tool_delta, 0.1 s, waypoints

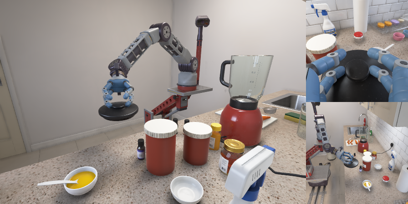R -131 165 560, 16 37 -91, -98 0 -17, 37, tips 18 -26 146, 18 26 146, -18 30 147, -18 -31 147. Base. Camera 366, 0 29 96, 100 1 0

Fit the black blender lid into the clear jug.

R547426459514500495499t500500500i500500500m500475492r500525493 B500500500
